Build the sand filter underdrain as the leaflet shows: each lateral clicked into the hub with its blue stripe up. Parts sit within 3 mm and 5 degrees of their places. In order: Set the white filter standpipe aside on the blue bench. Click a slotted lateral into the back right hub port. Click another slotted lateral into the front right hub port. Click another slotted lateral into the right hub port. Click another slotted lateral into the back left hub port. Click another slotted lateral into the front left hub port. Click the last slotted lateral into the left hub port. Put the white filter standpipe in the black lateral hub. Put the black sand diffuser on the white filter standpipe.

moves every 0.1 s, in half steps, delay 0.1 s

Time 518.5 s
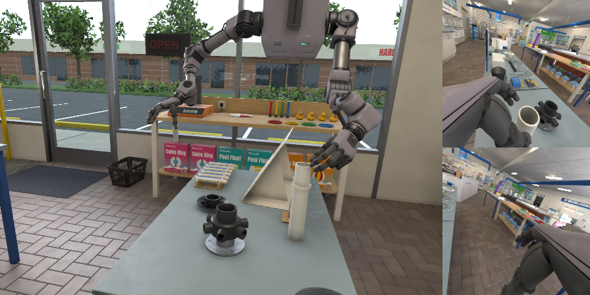C515 R437556559492593463416473452096t515488623i526605624m505606625r484606622l460602603e462476658 L569562450431570516522500598063t515492624i524414625m505414625r489460566l473462559e620515546

L482520505
L482518505
L481518504t500497500i500502500m500502500
L481518504t500494500i500505500m500505500
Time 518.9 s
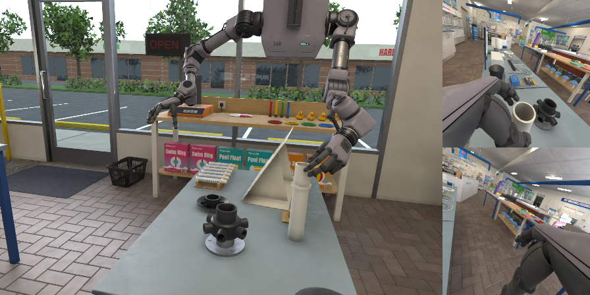C515 R437556559492593463416473452096t515488623i526605624m505606625r484606622l460602603e462476658 L566566451431570516522500598063t515492624i524414625m505414625r489460566l473462559e618514545

L483516503
L491510503t500495500i500505500m500505500
L497504501t500496500i500505500m500505500
Lt500496500i500505500m500505500
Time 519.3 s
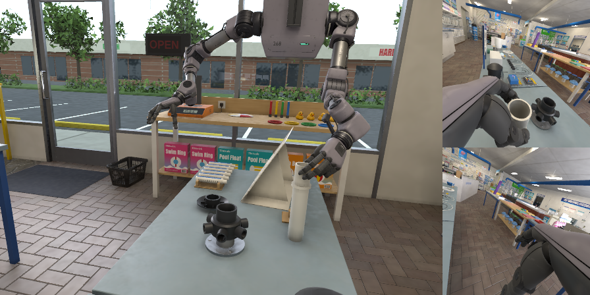C515 R437556559492593463416473452096t515488623i526605624m505606625r484606622l460602603e462476658 L563569452431570515522500598051t515486624i523420625m505420625r489460566l473462559e616513545

Lt500496500i500505500m500505500
Lt500496500i500505500m500505500
Lt500501500i500505500m500500499
Lt500496500i500502500m500503499
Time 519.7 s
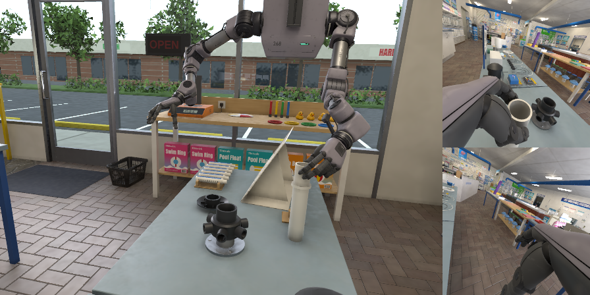C515 R437556559492593463416473452096t515488623i526605624m505606625r484606622l460602603e462476658 L563569452431570515522500598044t515484624i523426625m505424625r489460566l473462559e616513545

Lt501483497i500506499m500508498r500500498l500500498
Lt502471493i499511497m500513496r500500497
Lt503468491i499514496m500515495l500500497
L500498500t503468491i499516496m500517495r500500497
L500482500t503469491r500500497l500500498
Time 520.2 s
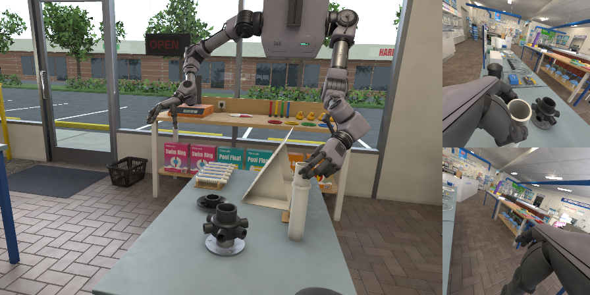C515 R437556559492593463416473452096t515488623i526605624m505606625r484606622l460602603e462476658 L563569452431570515522500598040t515481624i523426625m505425625r489460563l473462557e616513545

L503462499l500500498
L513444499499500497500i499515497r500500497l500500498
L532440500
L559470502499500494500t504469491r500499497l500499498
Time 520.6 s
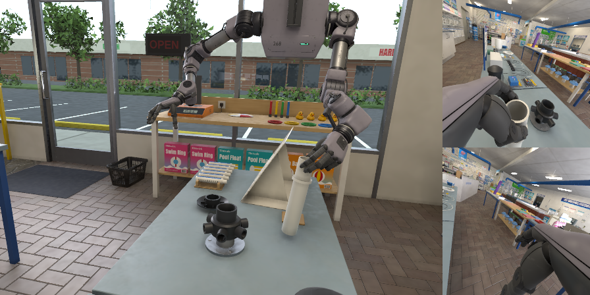C515 R437556559492593463416473452096t515488623i526605624m505606625r484606622l460602603e462476658 L564563452431571515522500598039t514481624i523428625m505425625r489460560l473462555e616515547

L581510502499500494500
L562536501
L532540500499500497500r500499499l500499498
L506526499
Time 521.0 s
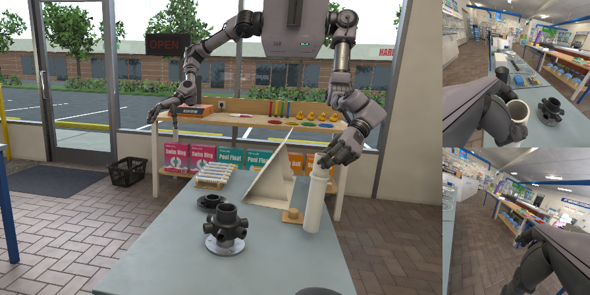C515 R437556560492593463416474452096t515488623i526605624m505606625r484606622l460602603e462476658 L577562452434573515521500598040t514481624i523428625m505425625r488459557l473461553e624517549

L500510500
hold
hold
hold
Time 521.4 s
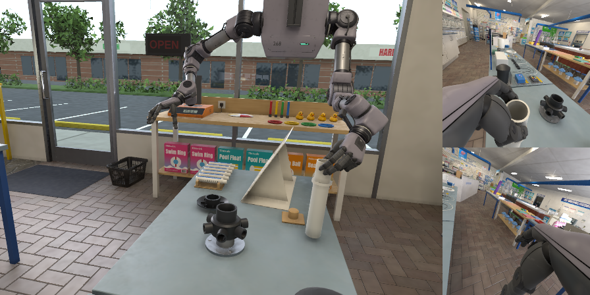C515 R437556560492593463416473452096t515488623i526605624m505606625r484606622l460602603e462476658 L578566452434574515521500598040t514481624i523428625m505425625r488458556l472460551e624517549

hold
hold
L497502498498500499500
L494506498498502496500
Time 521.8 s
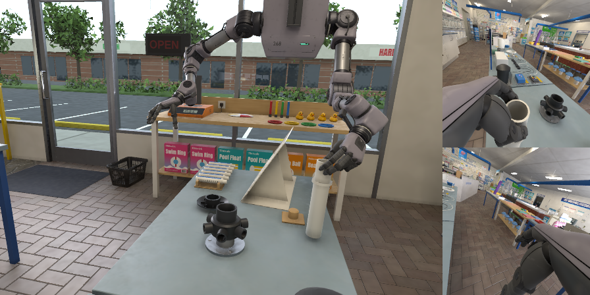C515 R437556559492593463416473452096t515488623i526605624m505606625r484606622l460602603e462476658 L578566452434574515521500598040t514481624i523428625m505425625r488458556l472460551e624517549

L494508498499502494500
L496508499499500494500
L498512499
L500516500
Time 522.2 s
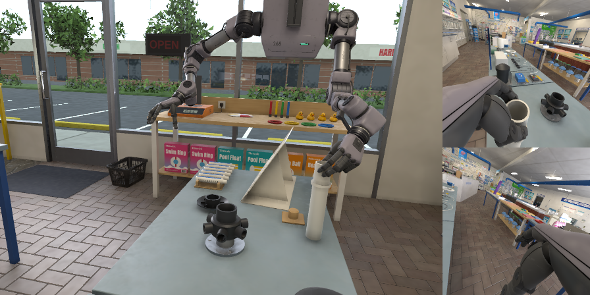C515 R437556559492593463416473452096t515488623i526605624m505606625r484606622l460602603e462476658 L577567452437576514522500598040t514481624i523428625m505425625r488458556l472460551e623517548

Lt505469491r500499499l500499500
L502504501
hold
L501504503
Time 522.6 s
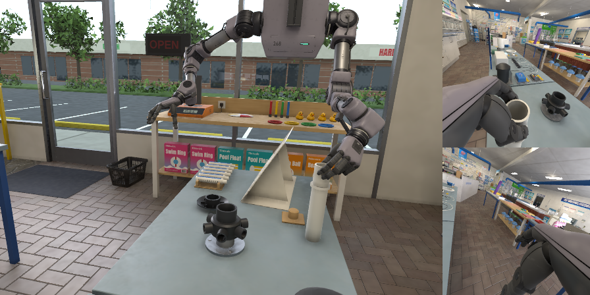C515 R437556559492593463416473452096t515488623i526605624m505606625r484606622l460602603e462476658 L577569452437576514522500598040t516481624i523428625m505425625r488457556l472460551e622517548

Lt502476494i499511498m500513496
Lt501492499i500504499m500504499
L501502503t500501500i500499500m500499500
hold
Li500499500m500499500
L500500500t500500499i500499500m500499500
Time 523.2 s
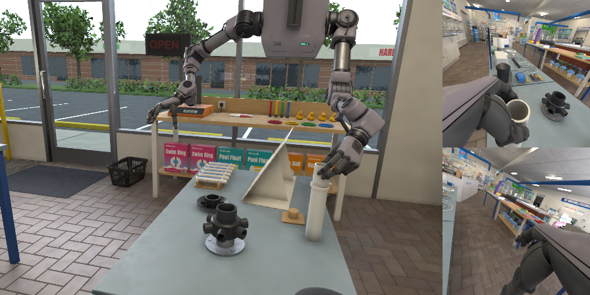C515 R437556559492593463416473452096t515488623i526605624m505606625r484606622l460602603e462476658 L577569452437576514522500598044t516483624i523425625m505423625r488457556l472460551e622517548

Lt500502500i500497500m500497500
Lt500507500i501493500m500493500r500501503l500501502
Lt499509500i501491500m500491500r500503506l500501504
Li501492500r500503507l500501504
Lm500497500r500501506l500501505
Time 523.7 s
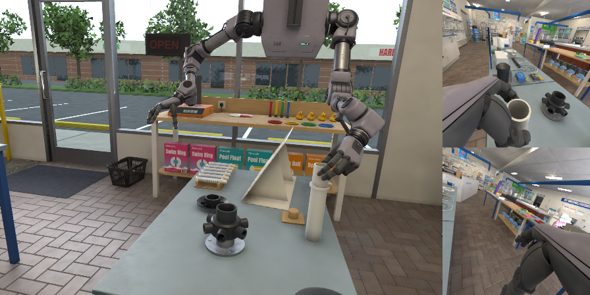C515 R437556559492593463416473452096t515488623i526605624m505606625r484606622l460602603e462476658 L577569452437576514522500598059t515491624i524417625m505415625r488459560l472461554e622517548

Lr500500504
Lr500500503l500501503
Ll500501502
L508490498
L519478496t500497501i500501500m500501500
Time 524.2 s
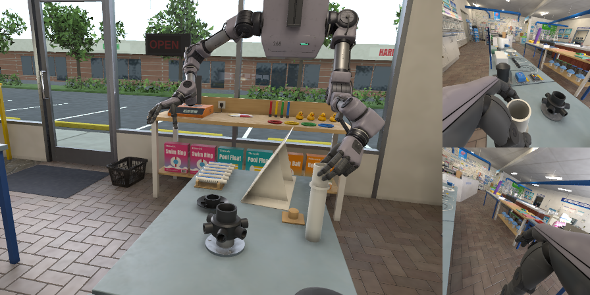C515 R437556559492593463416473452096t515488623i526605624m505606625r484606622l460602603e462476658 L577569452437576514522500598064t515493624i524415625m505414625r489460566l473462559e622517548

L529466493t500494501i500505500m500504500
L534458492t500491500i499508500m500508500
L540442491499502497500t500489500i499510500m500510500
L544428491497504493500t500490500i500505500m500511500
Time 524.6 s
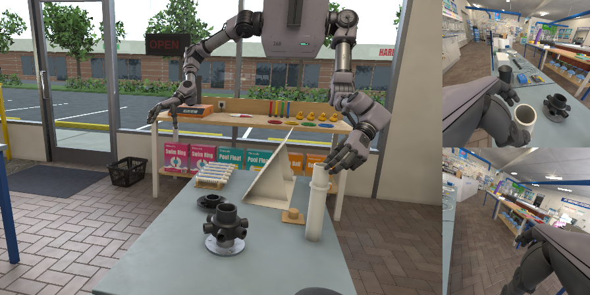C515 R437556559492593463416473452096t515488623i526605624m505606625r484606622l460602603e462476658 L582563451437576514522500598054t515488625i524419625m505418625r489460566l473462559e626517548

L538428497495510487500t500497500i500505500m500505500
L529442503490516476500t500497500i500504500m500504500
L518462510489520471500t500497499i500503499m500502499
L509478511489520471500t500501500i500501500m500501500
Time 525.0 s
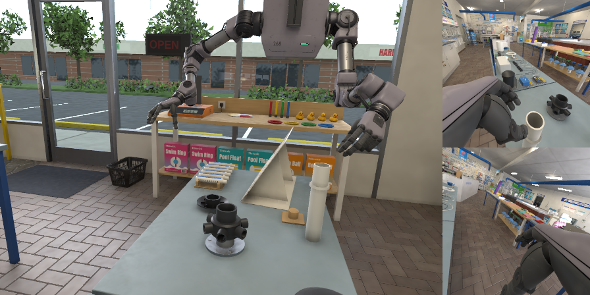C515 R437556559492593463416474452096t515488623i526605624m505606625r484606622l460602603e462476658 L590549450446583514528502596038t515480625i523427625m505427625r489460566l473462559e630517547

L507488512491518477500t500499500
L504494508492514483500t500494499i500503500m500503499r500500499l500500499
L502498504495508489500t500499500i500501500m500501500r500500501l500500501
hold
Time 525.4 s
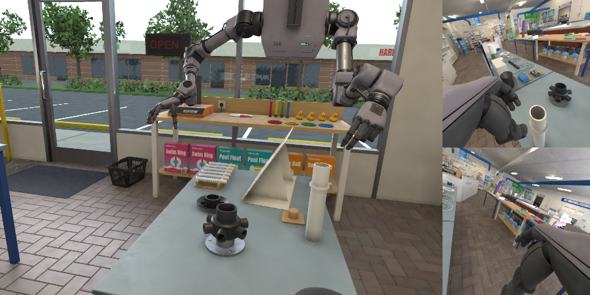C515 R437556559492593463416473452096t515488623i526605624m505606625r484606622l460602603e462476658 L593546452463592513540503592033t515477624i523428625m505429625r489460566l473462559e627517547

L500500500501500498500m500498501r500500501l500500501
hold
hold
B500500498
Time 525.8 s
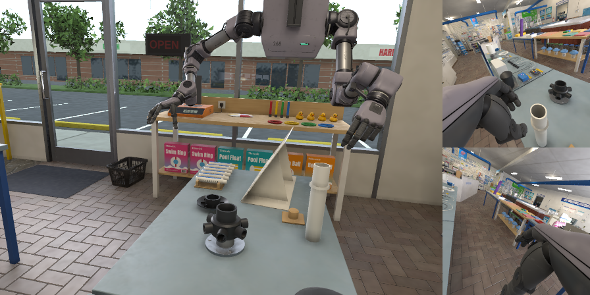C515 R437556559492593463416473452096t515488623i526605624m505606625r484606622l460602603e462476658 L593546452465593513541502591034t515478624i523429625m505429625r489460567l473462560e626517547

B499501494
B497503489
B496505484
B495506478
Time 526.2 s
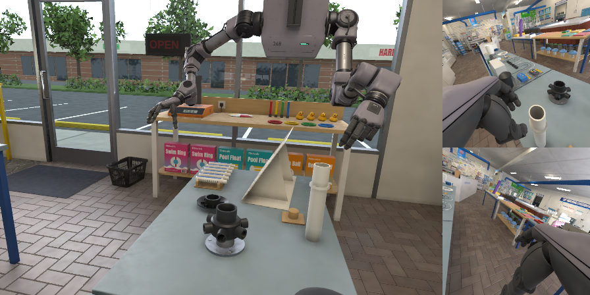C515 R437556562491593463416473453096t515488623i526605624m505606625r484606622l460602603e463476660 L591546452465593514542502591034t515478624i523429625m505428625r489460567l473462560e626517547

B494507473
B493509467
B492510463
B490512457
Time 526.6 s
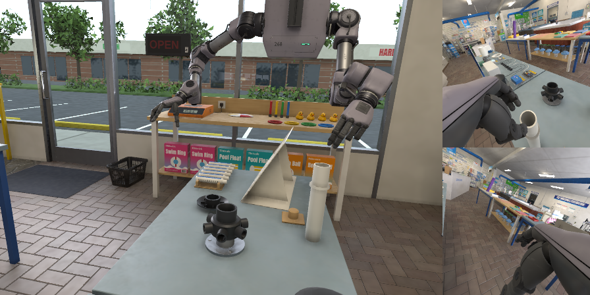C515 R437556575489593464413473459096t515488623i526605624m505606625r484606622l460602603e471476671 L583546454466593516549502587034t515478624i523429625m505428625r489460567l473462560e625517545

B489513452
B489514448
B488515444
B487516440
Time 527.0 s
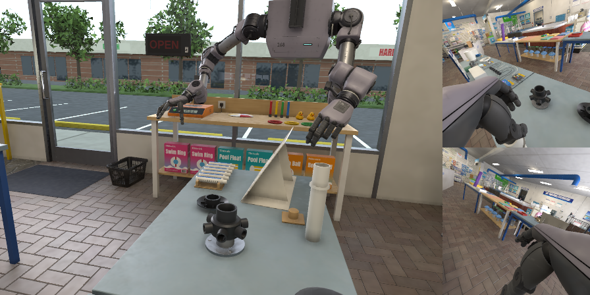C515 R440556598484593466408474472096t515488623i526605624m505606625r484606622l460602603e486476688 L568546458469593521560502580034t515478624i523429625m505428625r489460567l473462560e622517543

B486517436
B486518432
B485519429
B484521426
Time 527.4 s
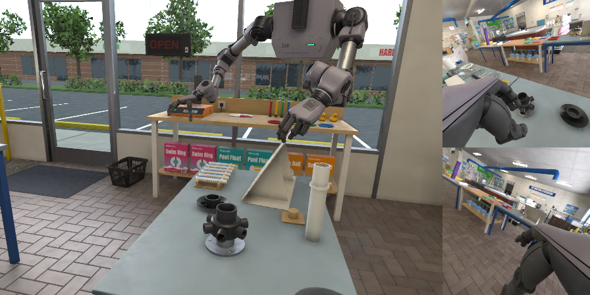C515 R448556628478593469404474489096t515488623i526605624m505606625r484606622l460602603e510476708 L549546467473593526574502568034t515478624i523429625m505428625r489460567l473462560e617517541

B483522422
B483523419
B483522417
B483523416
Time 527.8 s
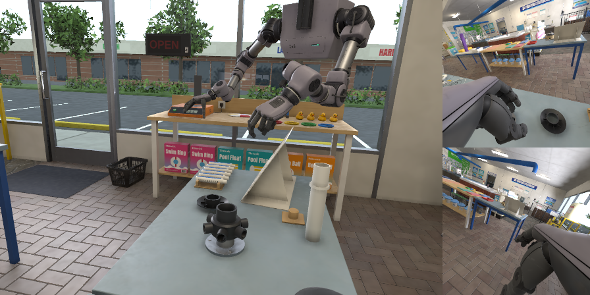C515 R466556661472593475404474510096t515488623i526605624m505606625r484606622l460602603e544476726 L528547483480593532587502550034t515478624i523429625m505428625r489460567l473462560e611517539

B482524412
B481525411
B481525409
B481525410
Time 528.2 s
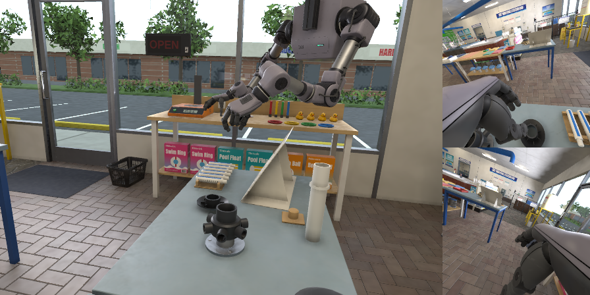C515 R493556693466593482410474534096t515488623i526605624m505606625r484606622l460602603e585476737 L510546505488593536596502527034t515478624i523429625m505428625r489460567l473462560e604517539

B481525409
B481525410
B481525410
B481525409
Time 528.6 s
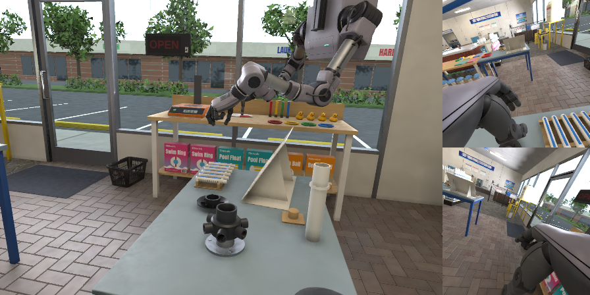C515 R530556718463593492421474556096t515488623i526605624m505606625r484606622l460602603e630476737 L497547532498593537600502501034t515478624i523429625m505428625r489460567l473462560e597517541

B482525410
B482525410
B482524412
B482523415
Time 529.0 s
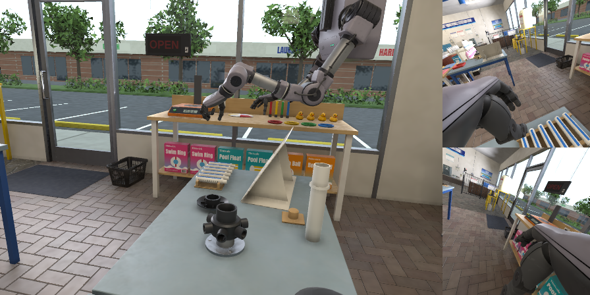C515 R572556733462593502439474574096t515488623i526605624m505606625r484606622l460602603e673476725 L492546562508593537597502475034t515478624i523429625m505428625r489460567l473462560e591517544

B482523416
B482523417
B483522420
B484521424
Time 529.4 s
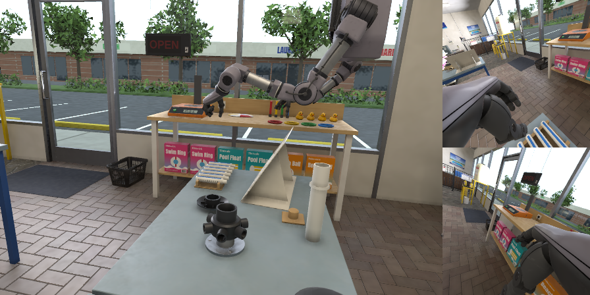C515 R613556736464593510458474587096t515488623i526605624m505606625r484606622l460602603e709476705 L494546589516593534588502453034t515478624i523429625m505428625r489460567l473462560e586517548

B485520427
B485519431
B486518433
B487516440
